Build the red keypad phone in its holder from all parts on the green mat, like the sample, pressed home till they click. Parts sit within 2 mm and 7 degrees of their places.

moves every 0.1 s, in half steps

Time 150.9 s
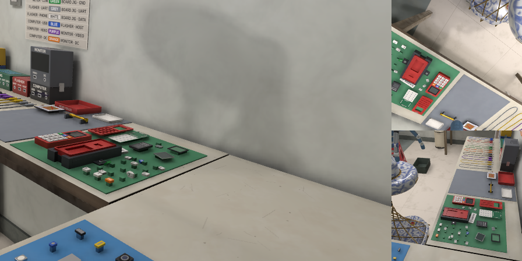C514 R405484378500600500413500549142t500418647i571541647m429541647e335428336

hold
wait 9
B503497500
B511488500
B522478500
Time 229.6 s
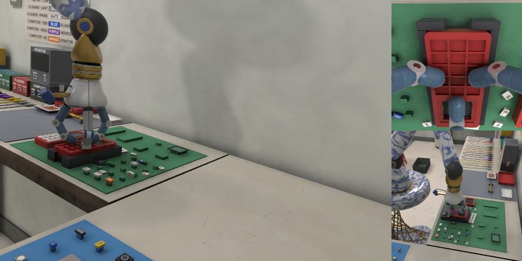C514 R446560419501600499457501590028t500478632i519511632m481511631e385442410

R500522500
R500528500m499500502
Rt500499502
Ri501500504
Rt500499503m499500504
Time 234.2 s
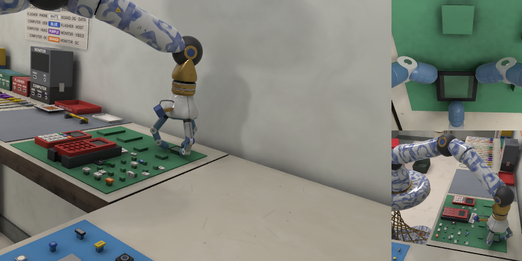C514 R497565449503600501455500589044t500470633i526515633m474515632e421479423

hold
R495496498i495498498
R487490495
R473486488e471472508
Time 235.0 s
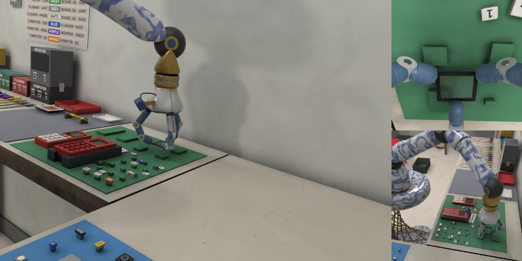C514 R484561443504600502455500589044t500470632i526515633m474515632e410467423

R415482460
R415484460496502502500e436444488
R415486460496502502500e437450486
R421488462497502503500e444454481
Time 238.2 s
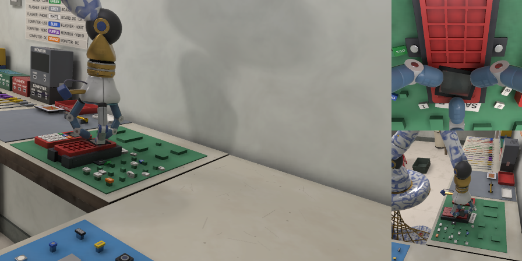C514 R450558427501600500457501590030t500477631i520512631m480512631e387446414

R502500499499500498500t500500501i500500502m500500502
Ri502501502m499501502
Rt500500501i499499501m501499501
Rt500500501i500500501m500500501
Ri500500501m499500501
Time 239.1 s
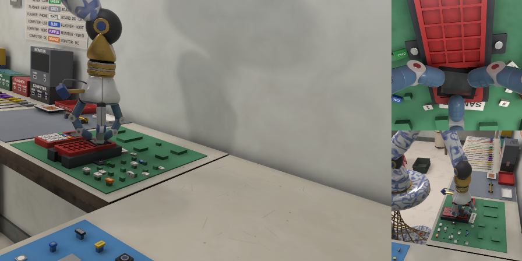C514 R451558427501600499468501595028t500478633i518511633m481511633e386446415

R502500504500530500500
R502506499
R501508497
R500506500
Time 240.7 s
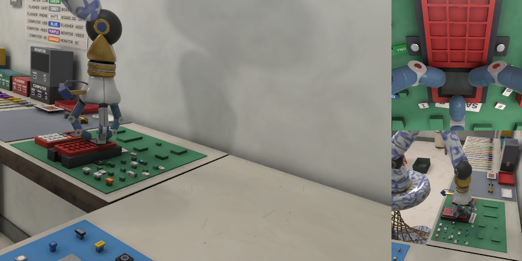C514 R451558427501600499457501590028t500478633i519511633m481512633e387446414

R500492500
hold
hold
hold
R500506500500502500500
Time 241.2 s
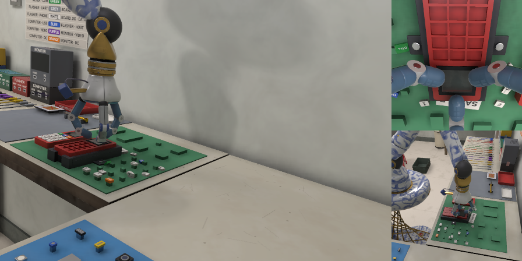C514 R451558427501600499457501590029t500478633i519511633m481511633e387445414

R501512502
R501514502500502500500e501512513
R502514499
R499516498i499500500
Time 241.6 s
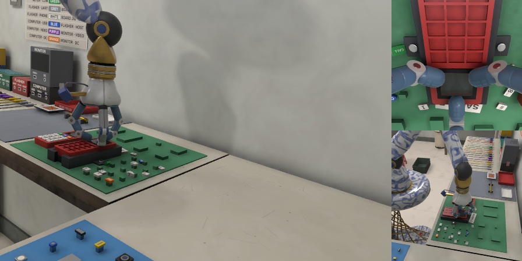C514 R451559428502600500458501591029t500478632i520511632m481511632e387447416

R499520498
Rt500500501m500500501
Rt500501500i499500501m501499500
R500516500t500503500i496498499m504498499
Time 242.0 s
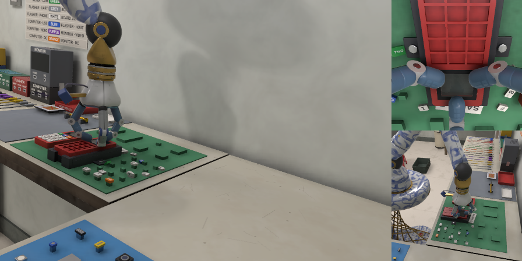C514 R451560427502600500458501591028t500478631i520511631m481511631e388447416

Rt500505498i494496497m507496497
R500512500t500505499
R498500501i496498499
R500484500i498499500
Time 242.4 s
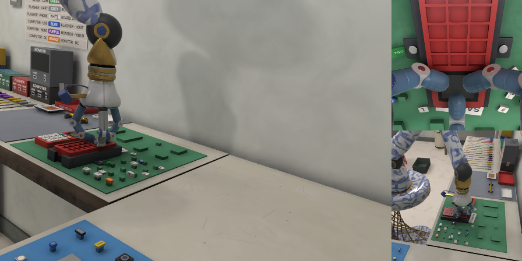C514 R451560427501600499458501591016t500483630i514508628m487507628e388447416

R513478499500496500500t500496503i505503504m494503504
R525480498500492500500i505503504
R545490494500478500500
R564496492500464500500
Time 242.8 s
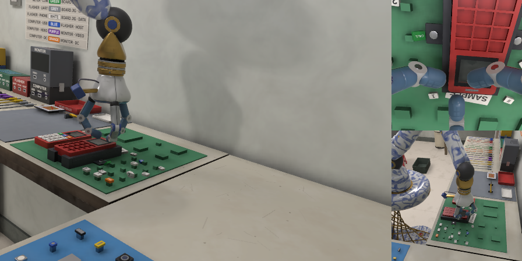C514 R458556427501600499447501585026t500479632i518510632m482510632e390447415

R580500490500452500500
R585504490500446500500e565528498
R576506489500450500500e560530498
R560508492500462500500e548524495
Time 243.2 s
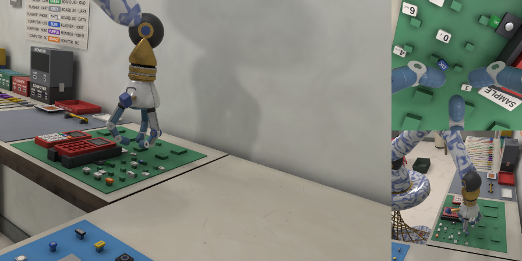C514 R475557425501600499421501561027t500478632i518511632m481511632e404453414

R539508494502476499500e533516495
R523506499502490499500
R511504500
R504502498
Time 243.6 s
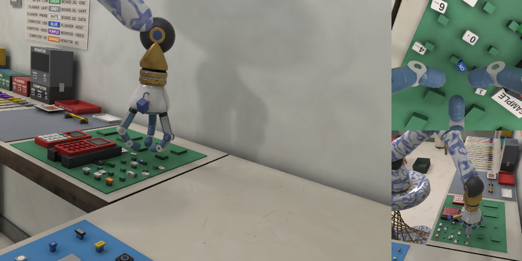C514 R479559424501600499416501555027t500478632i518511632m481511632e409456414

hold
hold
R500512500
R502526499501498497500
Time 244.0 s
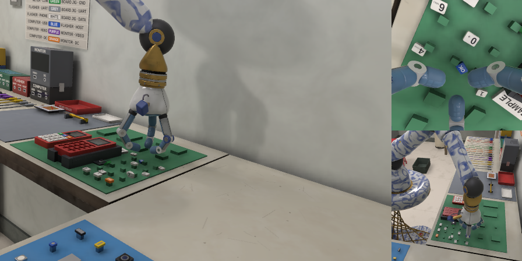C514 R479560424501600499416501555027t500478632i518511632m481511632e409456414

R503532501
R501528502
R500520500
R501512497
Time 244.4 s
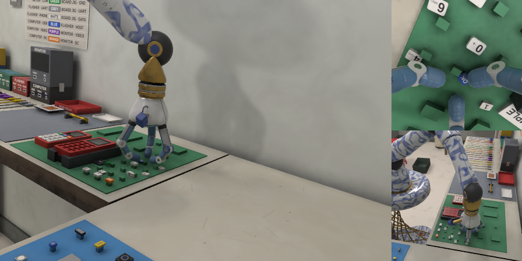C514 R480566424502600500416502554027t500478632i518511632m481511632e411458415

R502506499
R500502500
hold
Rt500503500i498499500m502499500
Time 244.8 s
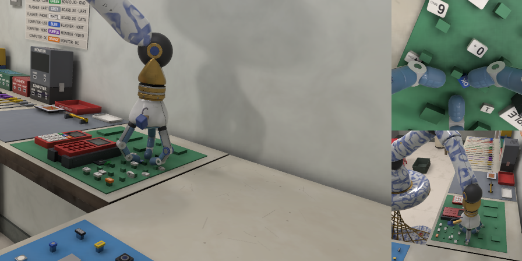C514 R480566424502600500416502554027t500479632i518511632m481511632e412459415

Rt500509500i493496500m507496500
Rt500501500i499499500m501500500
R500500500t500503498i495497497m505497497
Rt500502500i497498500m503498500
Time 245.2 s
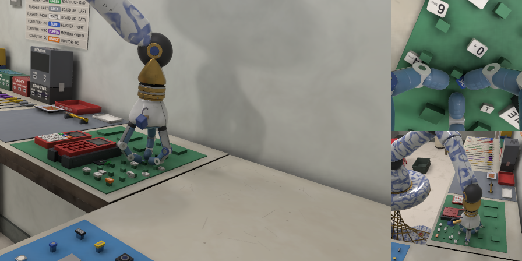C514 R480566424502600500416502554017t500483632i514508631m486508631e412459415

hold
Rt500503501i497499501m502499501
Rt500504501i497498501m503498501
Rt500502499i497498498m503498498
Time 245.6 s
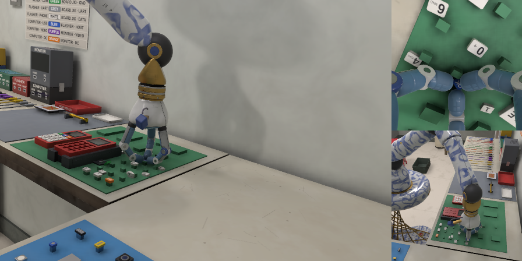C514 R480566424502600500416502554010t500488633i511506633m488506633e412459415

Rt500505496i492496494m508496494
Rt500507494i488493490m512493490
hold
hold
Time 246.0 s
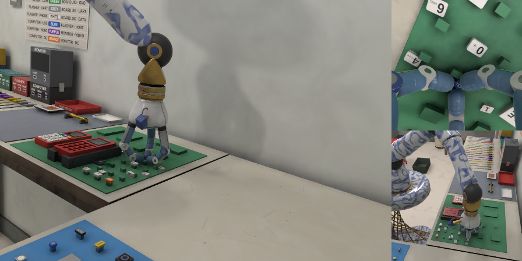C514 R480566424502600500416502554009t500488632i511506632m488506632e412459415

R497492499
R491482499500498500500
R475474498500490500500i488494491
R455472497500480500500
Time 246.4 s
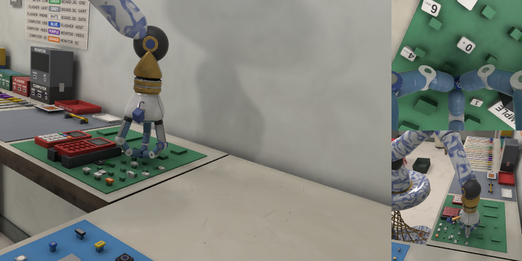C514 R476563424502600500413502550009t500488632i511506632m488506632e409456414

R433472496498470501500
R418472496498462501500e442450477
R411474495498458501500e440450471
R413480494499460503500e445454467
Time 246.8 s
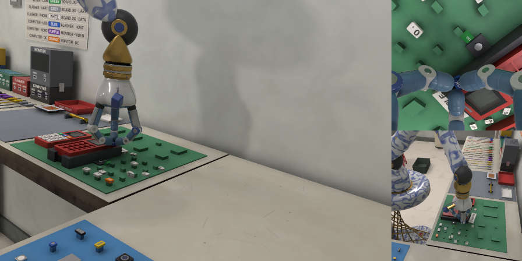C514 R459557423503600500403503524009t500488632i511506632m488506632e398445408

R426486495499468503500
R444492496498476501500
R462498497498486501500
R478502499
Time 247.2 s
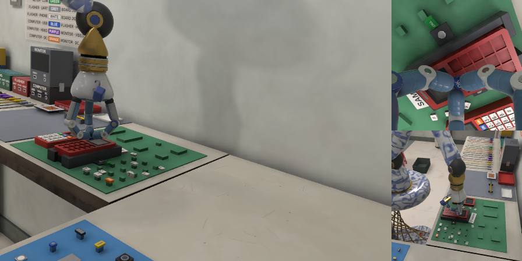C514 R448556422503600500400503509009t500488632i511506632m488506632e390439402

R489502500
R496500500499500503500
R500500500
hold
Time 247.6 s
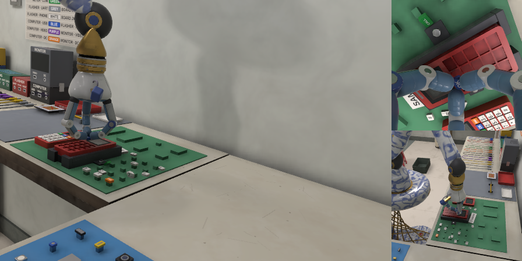C514 R447556422501600499400501509009t500488632i511506632m488506632e390438402

R500502500
R500506500
R502512499503500501500
R503512501
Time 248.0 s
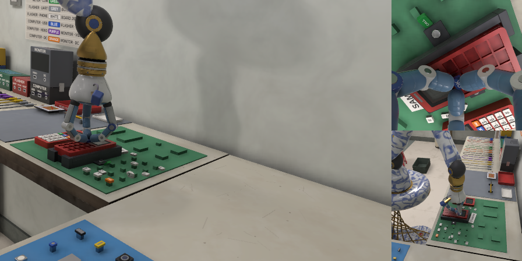C514 R447558422501600500400501509009t500488632i511506632m488506632e391439403

R500510500
R500508500e508500494
Rt500505496i491495493m509495494e509498492
Rt500502499i497498498m503498498
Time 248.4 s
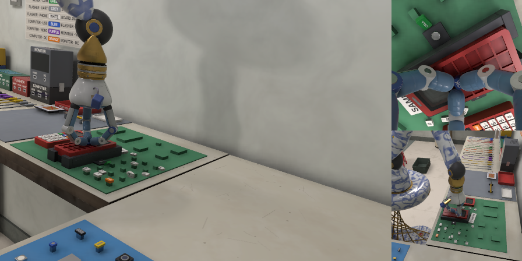C514 R447559422501600500400501509009t500488632i511506632m488506632e393439402

Rt500499500i501500500m499500500
R500498500t500499500i501501500m499501500
R500494500t500501500i498500499m502500499
R500492500t500505498i493497496m507497496
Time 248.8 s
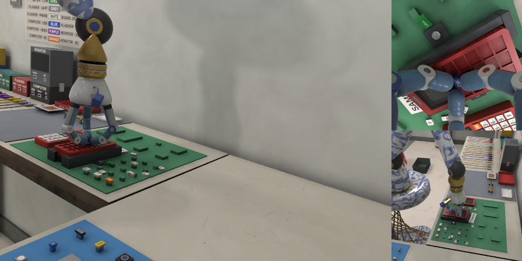C514 R447559422501600500400501509009t500488632i511506632m489506632e392439402

R497494499t500508495i489494492m511494492
Rt500503501i498499501m502499501
Rt500502502i499500503m501499503
Ri498500503
R500502500t500504500i497498501m503498501
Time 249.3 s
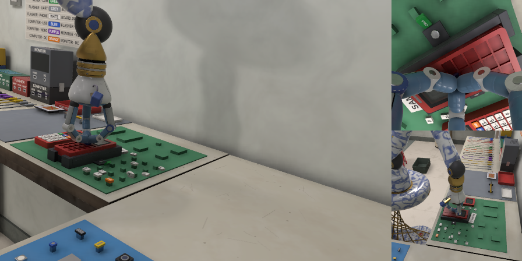C514 R447558422501600500400501509000t500492633i507504633m492504633e392439401

R500506500t500501499i499499499m502499499
R502508499t500503498i497498497m504498497
R500508500t500505497i494497496m506497496
R500510500t500508495i490494493m510494493
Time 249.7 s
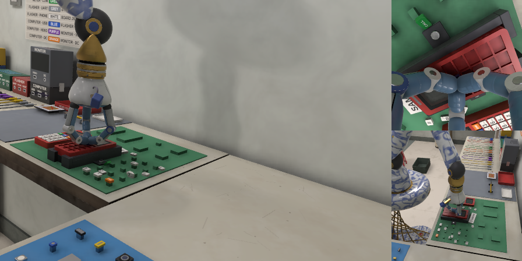C514 R447559422501600500400501509000t500493633i507504633m493504633e393439402

R500510500t500511493i487492489m513492489
hold
hold
R500496500t500509494i488492491m512493491
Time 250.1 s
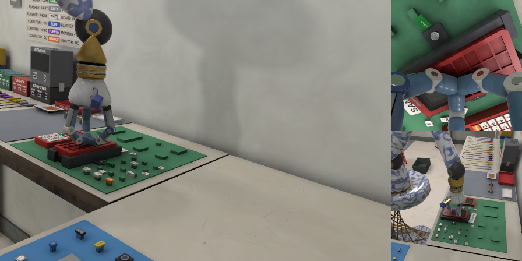C514 R447559422501600500400501509000t500494632i505504631m494503631e393439402

R500488500
R502484499t500504496i493495494m507496494
R503488501t500496499i502501498m498501498
R509492505500506500500t500490501i509504501m492505501
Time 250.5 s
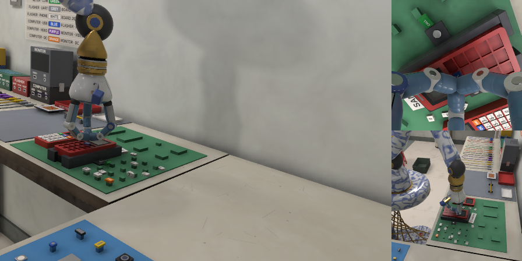C514 R447557422501600500400501509000t500491631i507504631m493503631e392438401

R515494509499514498500t500490501i509505501m492505501
R519496509500524500500t500493501
R523498512500536500500m497502501
R525498513500546500500
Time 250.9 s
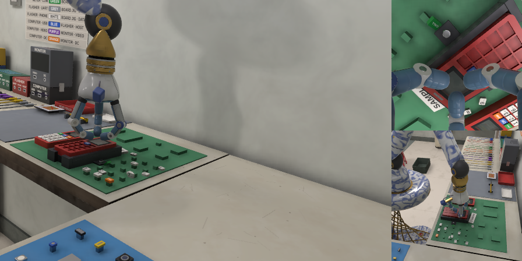C514 R452556424501600500405501531017t500483633i514508633m486508632e393440403

R523500514500556500500
R524500511500564500500e501520532
R524502511500568500500e500524535
R525502513499572498500e501524532
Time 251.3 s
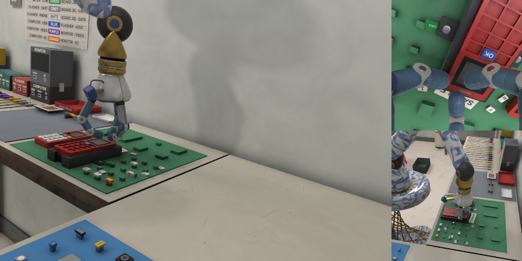C514 R457556427501600499430501571018t500483633i515509633m486508632e393444410

R525502513499576498500e501524532
R524502511502576499500e501526532
R524502511502574499500
R523502514500572500500
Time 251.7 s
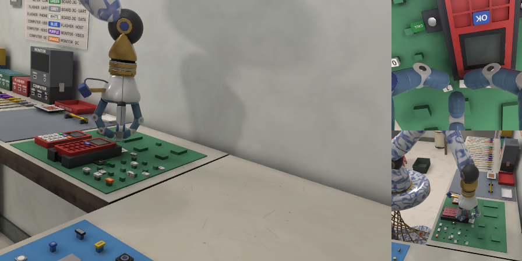C514 R462556430501600499479501598018t500483633i515509633m486508632e394450417

R523504514500570500500
R524506511499564498500
R524504511499558498500
R522504510502546499500e508528523
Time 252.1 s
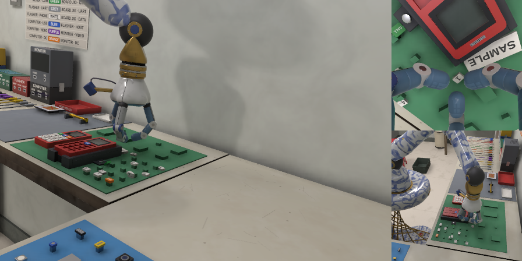C514 R468557433501600499525501597018t500483633i515509633m486508632e395456422

R522506510502536499500e509526520
R517506510500524500500e509518511
R514504507500516500500
R510504502
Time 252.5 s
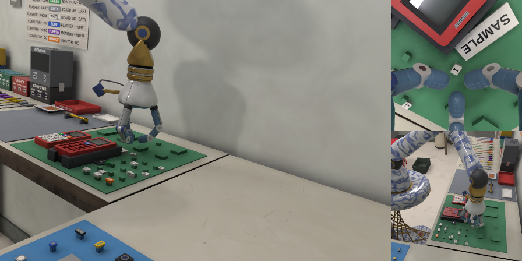C514 R471558434501600499540501591018t500483633i515509633m486508632e397461425

R505502502
R503500501
R500500500
hold
hold
